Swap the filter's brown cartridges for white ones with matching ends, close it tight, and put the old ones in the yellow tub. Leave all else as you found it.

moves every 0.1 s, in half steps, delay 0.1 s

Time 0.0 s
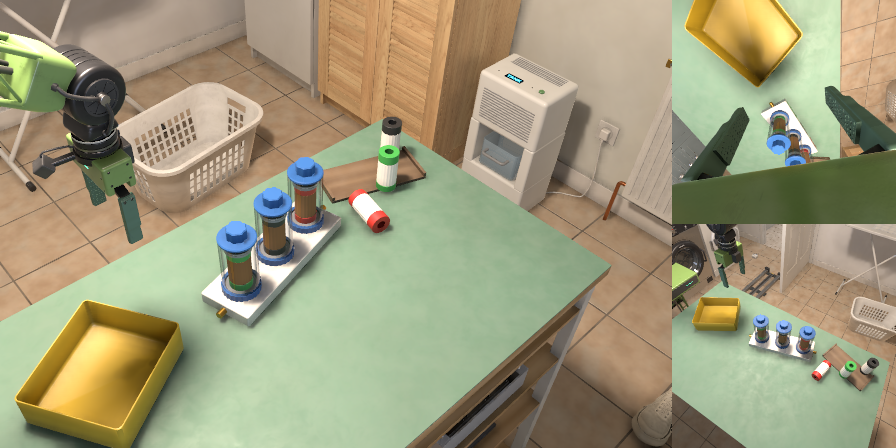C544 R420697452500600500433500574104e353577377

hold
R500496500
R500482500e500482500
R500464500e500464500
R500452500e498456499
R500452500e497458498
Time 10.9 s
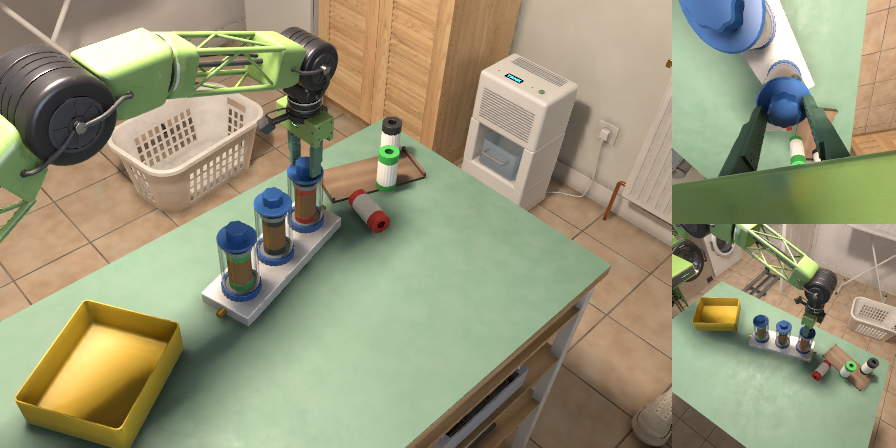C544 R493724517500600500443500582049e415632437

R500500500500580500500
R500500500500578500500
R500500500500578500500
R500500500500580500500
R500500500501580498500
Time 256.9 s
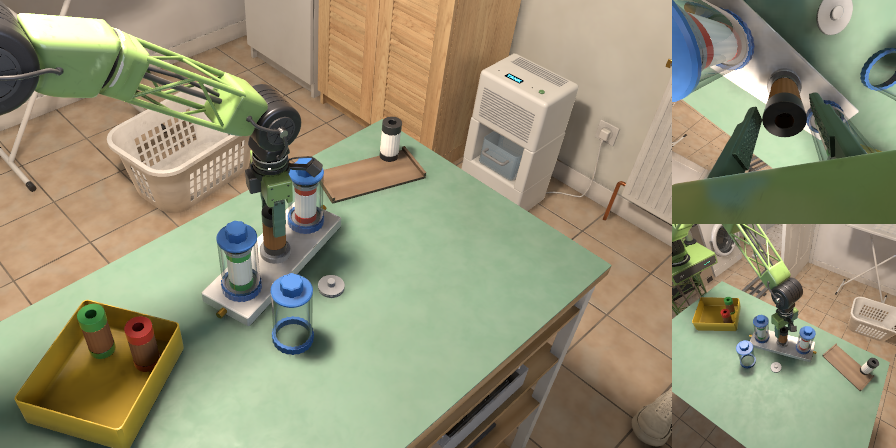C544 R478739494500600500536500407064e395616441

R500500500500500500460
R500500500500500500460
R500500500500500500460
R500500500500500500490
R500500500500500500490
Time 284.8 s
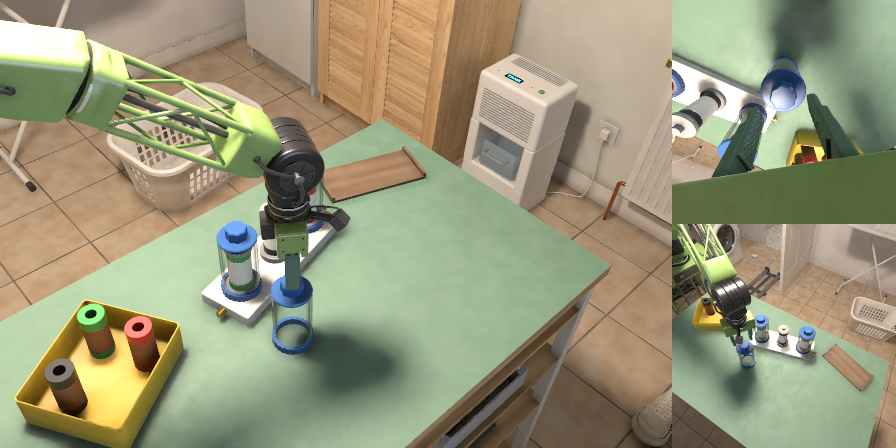C544 R489722447500600500516500401058e395601411

R502540501
R502548501
R502540501
R502524501
hold
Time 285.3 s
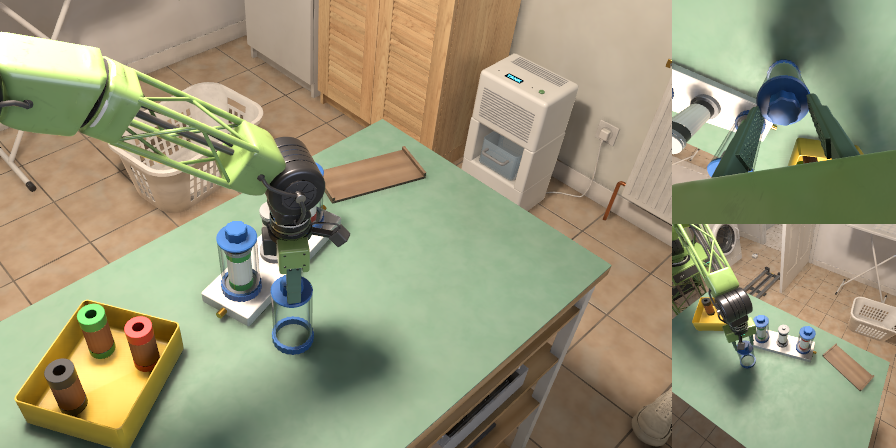C544 R489732447500600500516500401058e399605413

hold
R500500500500500500460
R500502500500500500460
R500500500500500500460
R500500500500500500460
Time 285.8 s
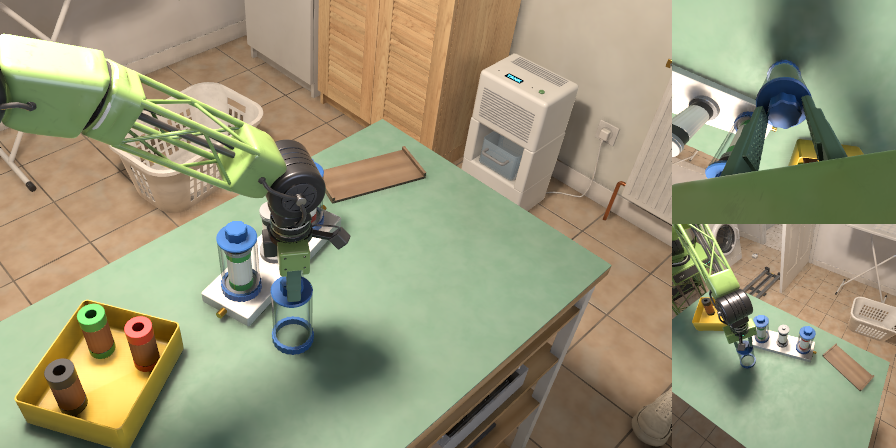C544 R489732447500600500516500401037e399605413

R500500500500500500490
R500500500500500500490
R500500500500500500490
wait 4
R500456500500498500500
R500410500500496500500
R498388499
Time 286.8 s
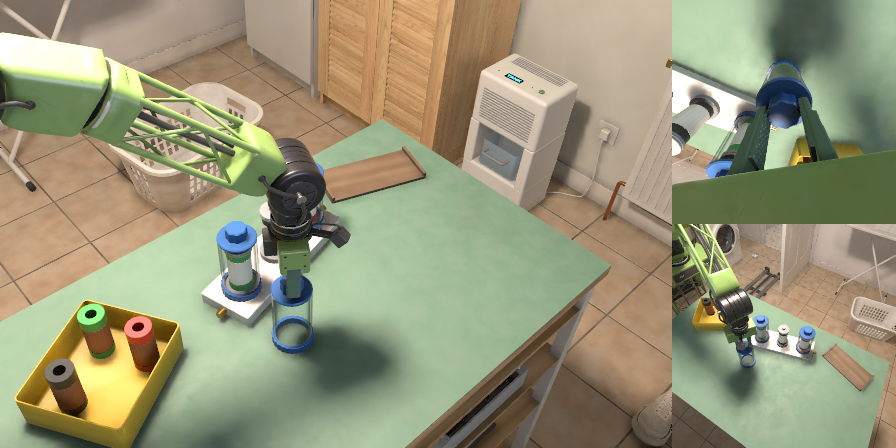C544 R489726447500600500517500401037e396602411

R502394501
R500398504
R495398513500498500500
R493410537500496500500
R488426559500492500500
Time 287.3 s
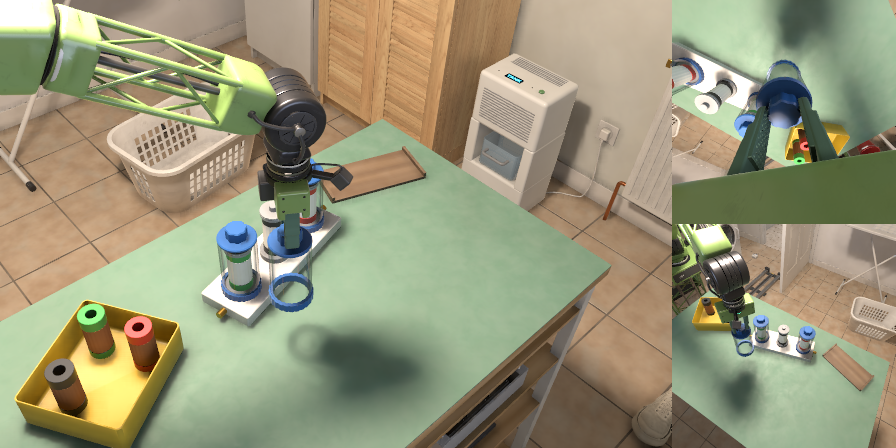C544 R489697449500600500519500402037e387593410

R483448579500490500500
R478468592500488500500
R477482598500488500500
R476488600500488500500
R476490600502490501500
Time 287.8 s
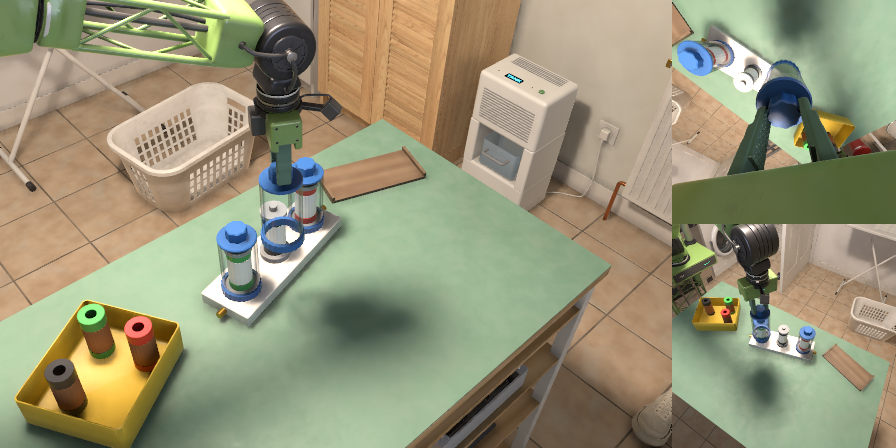C544 R483686473500600499529499404037e384595423

R478496597502492501500
R481520578500492500500
R486548558501494498500
R494570530
R496578507
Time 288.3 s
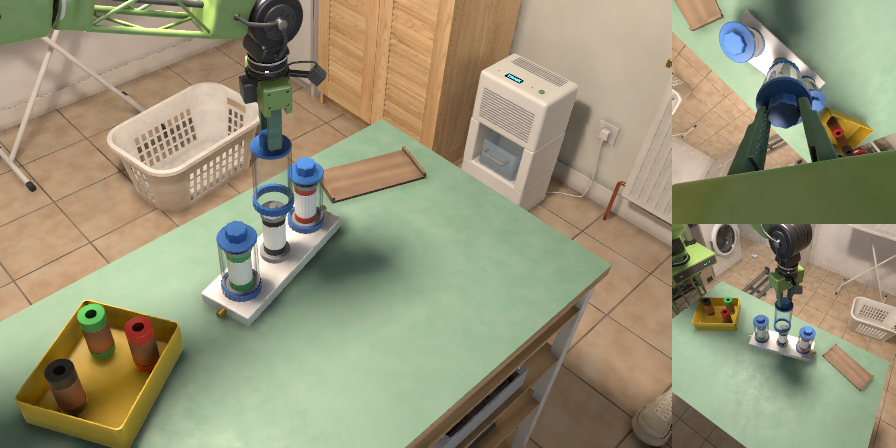C544 R478692494500600500536500407037e384601434

R501582498
R501582498
R498580499
R498576499
R500546500
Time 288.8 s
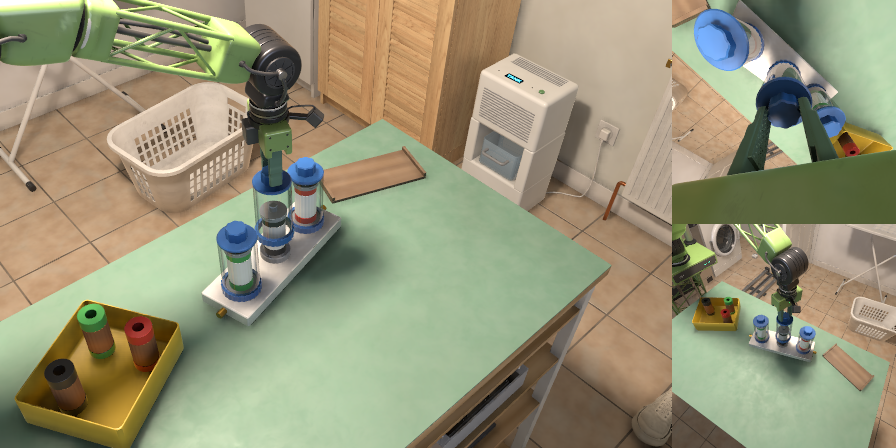C544 R478715494500600500535500406037e389608437

R501512498
hold
hold
R499512502
R500522500
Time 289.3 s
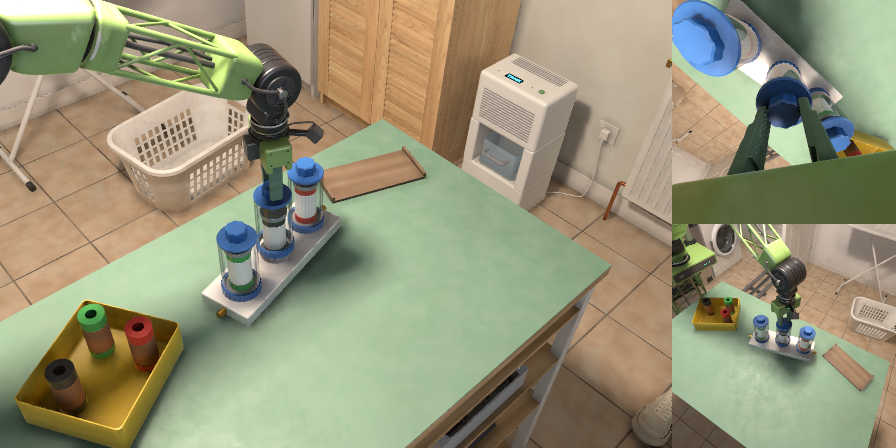C544 R478720494500600500535500406037e390609438

R502518501
hold
hold
R500502500500532500500
R500502500500566500500
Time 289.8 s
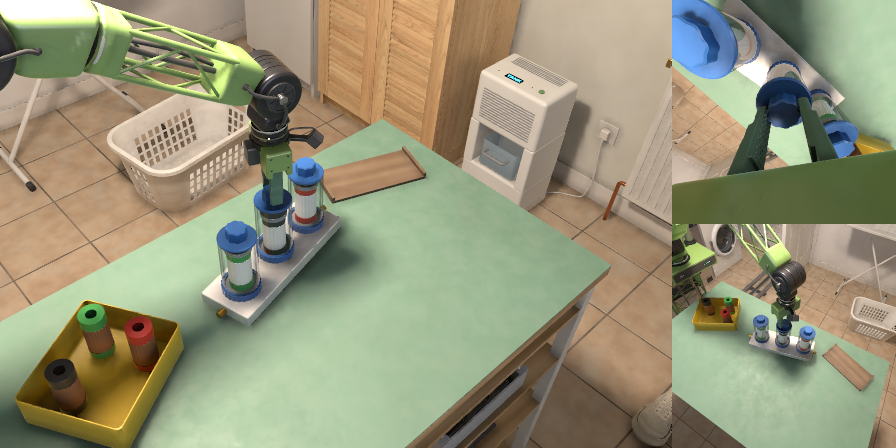C544 R478722494500600500532500405037e390609438

R500502500500578500500
R500502500500578500500
R500502500500578500500
R500502500500578500500
R499502502500578500500
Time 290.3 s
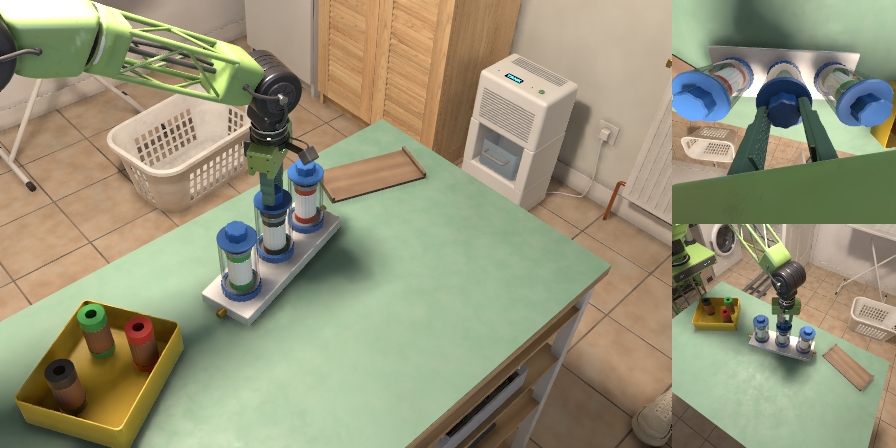C544 R478722494500600500459500409037e390610438

R499502502500578500500
R500502500500578500500
R500502500500578500500
R500502500500578500500
R501502503500578500500
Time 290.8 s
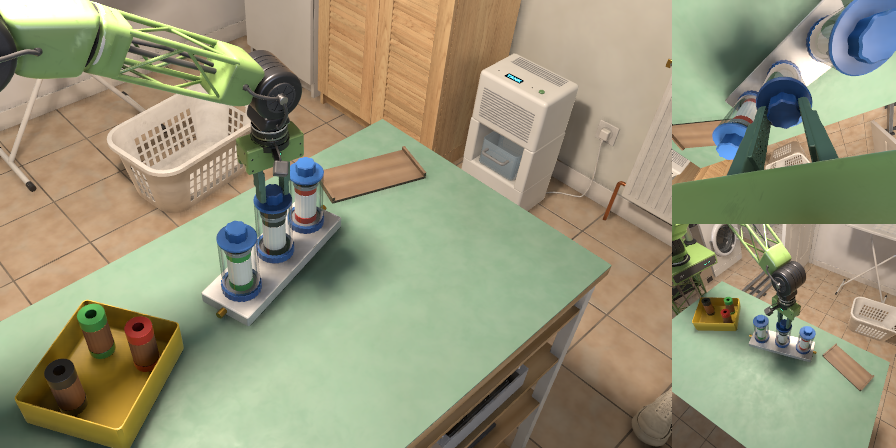C544 R478722494500600500408500461037e390610438

R501502503500578500500
R501502503501578498500
R502502501501578498500
R502502501501578498500
R502502501501578498500
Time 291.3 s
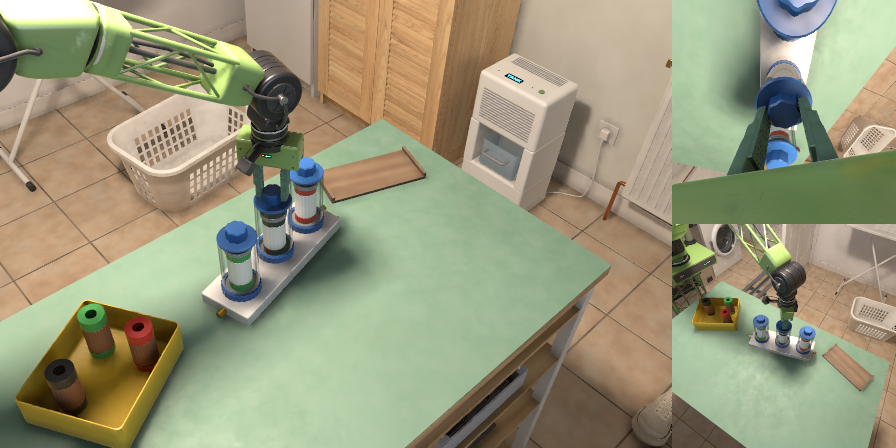C544 R478722494500600500406500535037e390610438

R501502503501578498500
R501502503501578498500
R502502501501578498500
R502502501501578498500
R502502501501578498500
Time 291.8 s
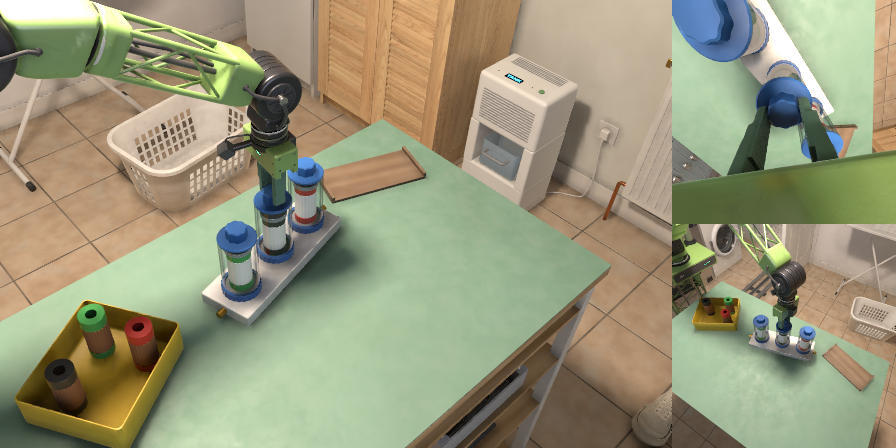C544 R478723494500600500456500590037e390610438

R502502501501578498500
R502502501500578500500
R502502501500578500500
R502502501500578500500
R502502501500578500500
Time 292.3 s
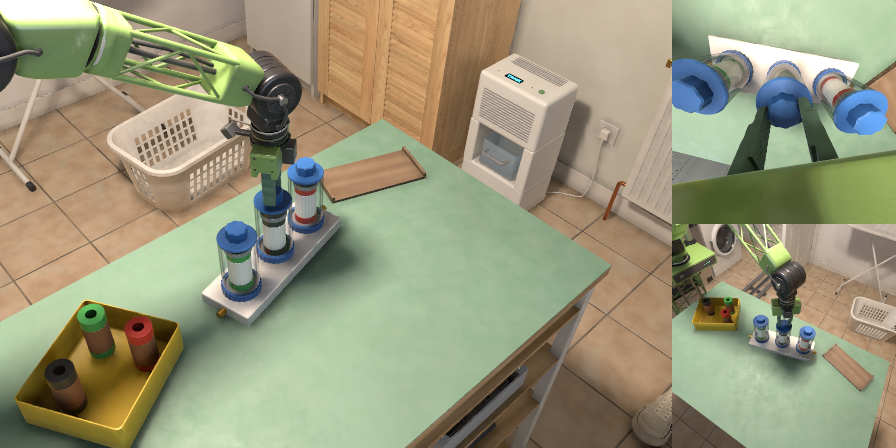C544 R478723494500600500529500596037e390610438

R502502501500578500500
R502502501500578500500
R502502501500578500500
R502502501500578500500
R500502500500578500500
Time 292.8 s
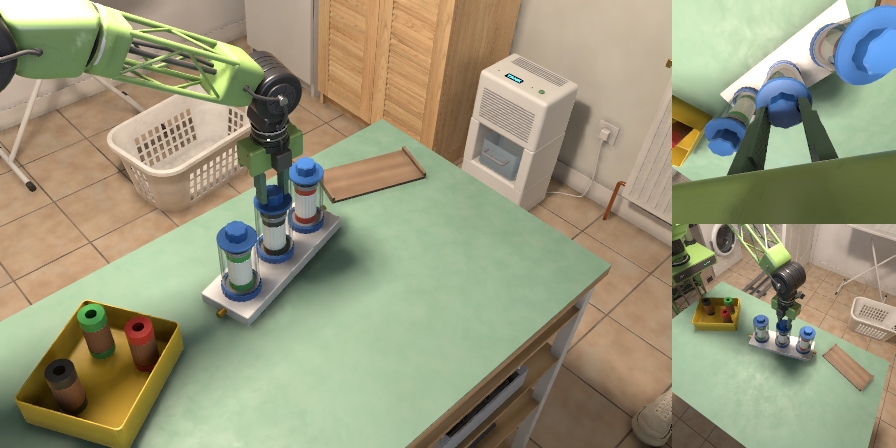C544 R478723494500600500587500550037e390610438

R500502500500578500500
R500502500500578500500
R500502500500578500500
R500502500500578500500
R500502500500576500500
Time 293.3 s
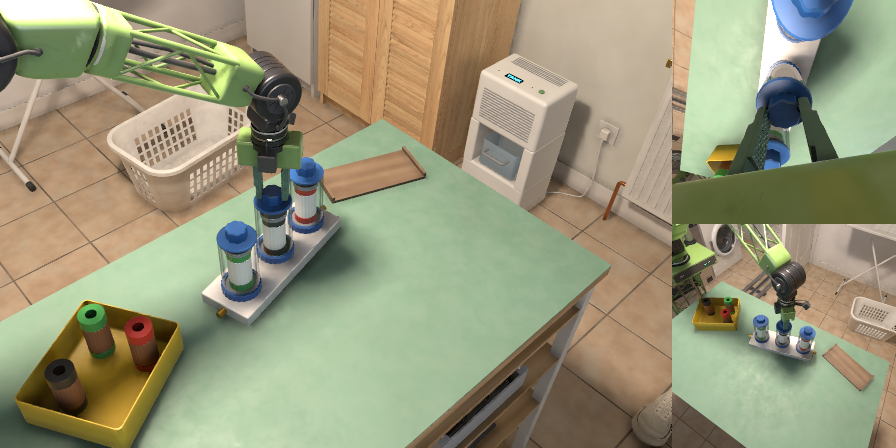C544 R478723494500600500597500477037e390610438

R500502500500576500500
R500504500500572500511
R500504500500546500500
hold
hold
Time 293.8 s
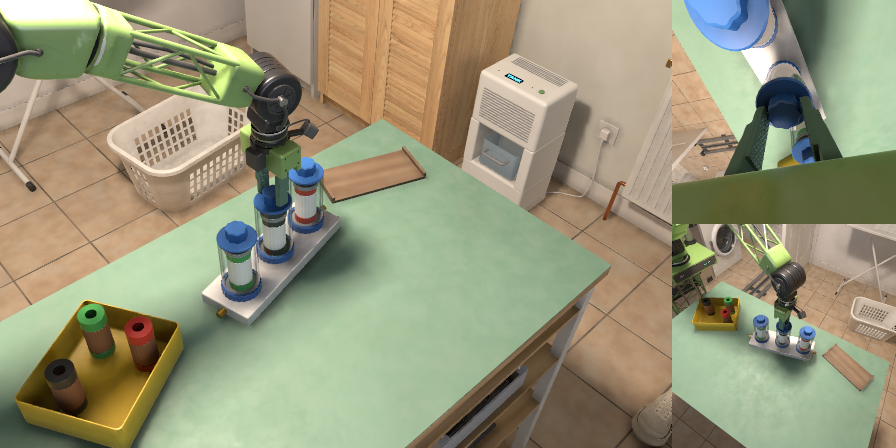C544 R478724494500600500569500428048e391610438

R500498500500494500500
R500500500500466500500
R500500500500436500500
R500500500500422500500
R500500500500420500500
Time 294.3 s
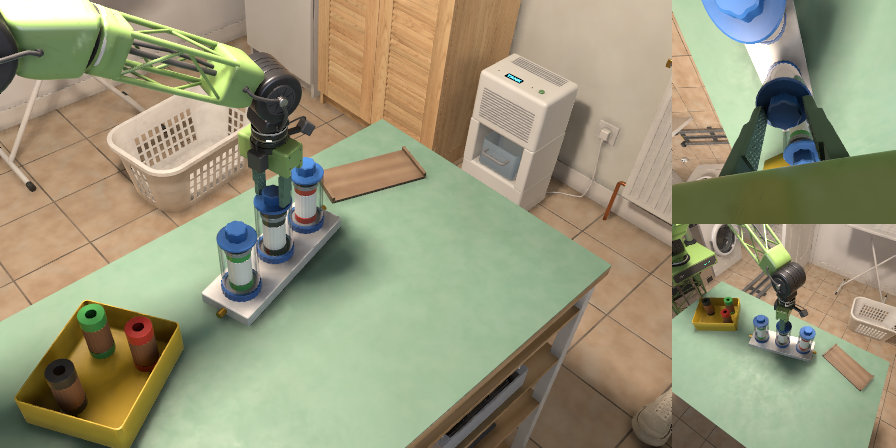C544 R478723494500600500589500454048e391610438

R500500500500420500500
R500498500500420500500
R500498500500420500500
R500500500500420500500
R500500500500420500500
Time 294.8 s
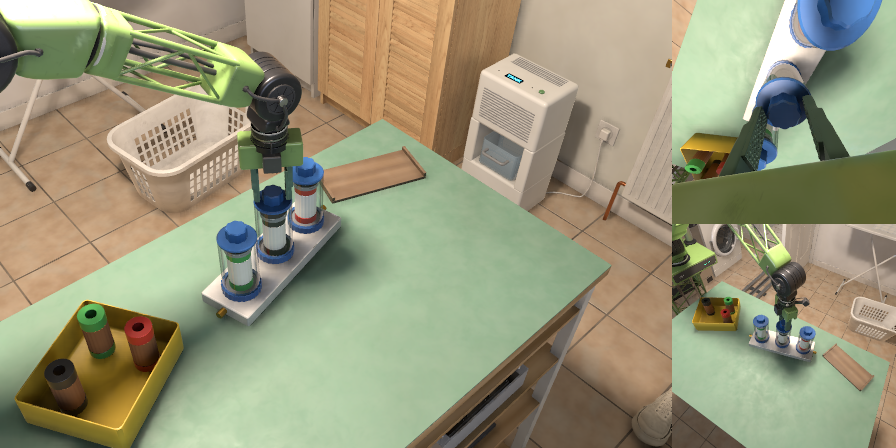C544 R478723494500600500595500530048e390610438

R500500500500420500500
R500500500500420500500
R500500500498422499500
R500500500498422499500
R500500500500420500500
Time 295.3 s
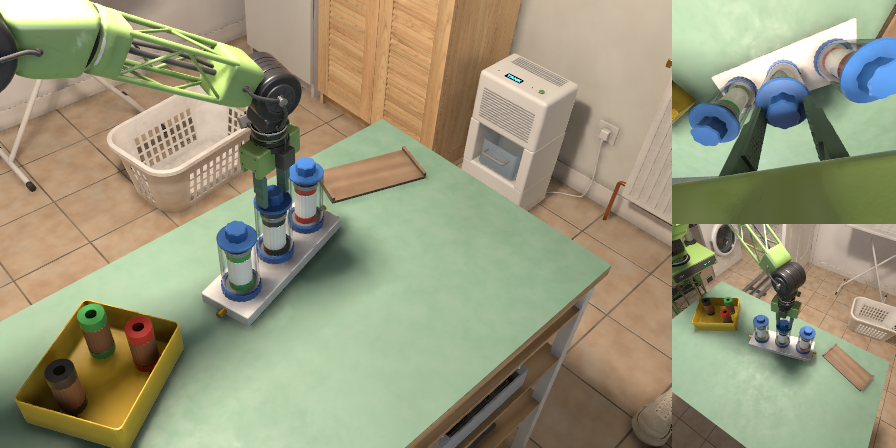C544 R478723494501600499548500588048e390610439

R500500500500420500500
R500500500500420500500
R500500500499420502500
R500500500499420502500
R500500500500420500500
